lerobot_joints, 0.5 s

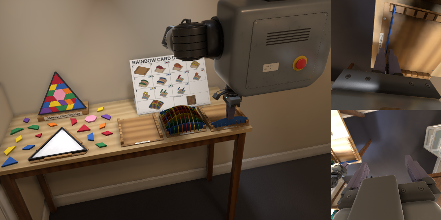R joints -26 135 18 101 -65 36 127, 465 -437 411, 0 0 -100, 0 -100 0, 94. L joints 76 -2 -115 96 -67 -17 97, 305 -47 58, 0 0 -100, 100 -2 0, 10. Torso joints 656. Base. Camera -777 506 840, 83 -18 -53, -23 -97 -4
{"right_j1.pos": -26.1, "right_j2.pos": 135.2, "right_j3.pos": 17.9, "right_j4.pos": 100.9, "right_j5.pos": -65.3, "right_j6.pos": 35.6, "right_j7.pos": 126.7, "right_grip.pos": 100, "left_j1.pos": 75.9, "left_j2.pos": -1.6, "left_j3.pos": -115.2, "left_j4.pos": 96.3, "left_j5.pos": -66.7, "left_j6.pos": -16.5, "left_j7.pos": 96.7, "left_grip.pos": 11, "t1.pos": 656.3, "forward.pos": 0.0, "left.pos": 0.0, "turn_left.pos": 0.0}

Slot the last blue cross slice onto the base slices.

{"right_j1.pos": -26.0, "right_j2.pos": 135.2, "right_j3.pos": 17.9, "right_j4.pos": 100.8, "right_j5.pos": -65.3, "right_j6.pos": 35.7, "right_j7.pos": 126.6, "right_grip.pos": 100, "left_j1.pos": 74.0, "left_j2.pos": -1.1, "left_j3.pos": -114.9, "left_j4.pos": 95.1, "left_j5.pos": -66.6, "left_j6.pos": -18.0, "left_j7.pos": 95.1, "left_grip.pos": 11, "t1.pos": 655.6, "forward.pos": -0.1, "left.pos": 0.2, "turn_left.pos": 0.0}
